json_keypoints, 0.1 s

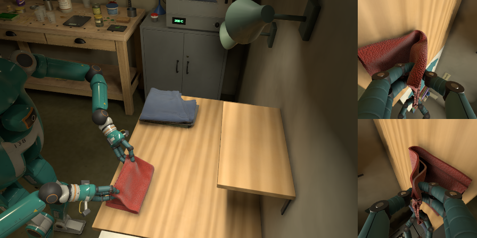R 532 -92 880, 71 49 -51, -58 -1 -82, 1, tips 0 -9 143, 12 9 145, -12 10 145. L 538 76 879, 72 -47 -52, 58 -1 81, 2, tips 0 10 144, 12 -11 147, -12 -8 146. Base. Camera 865 -614 1783, -13 74 -66, 98 20 3
{"right": {"points": [446.6, -151.3, 940.7, 537.7, -92.0, 888.8, 525.3, -92.2, 871.3], "thumb": [0.0, -9.3, 143.4], "index": [11.5, 8.5, 145.2], "middle": [-11.5, 10.1, 145.4]}, "left": {"points": [451.9, 132.5, 941.8, 544.4, 76.4, 888.6, 531.3, 76.6, 870.4], "thumb": [0.0, 9.9, 144.2], "index": [11.5, -11.5, 146.5], "middle": [-11.5, -7.8, 145.7]}, "base": [0.0, 0.0, 0.000]}

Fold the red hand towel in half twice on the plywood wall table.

{"right": {"points": [444.5, -152.0, 938.6, 535.6, -92.7, 886.7, 524.1, -92.8, 870.3], "thumb": [0.0, 14.8, 128.8], "index": [11.5, -10.5, 135.3], "middle": [-11.5, -9.0, 135.8]}, "left": {"points": [450.9, 132.9, 939.6, 543.1, 76.7, 886.3, 531.5, 76.8, 869.9], "thumb": [0.0, -12.6, 131.2], "index": [11.5, 9.5, 136.5], "middle": [-11.5, 9.2, 136.7]}}
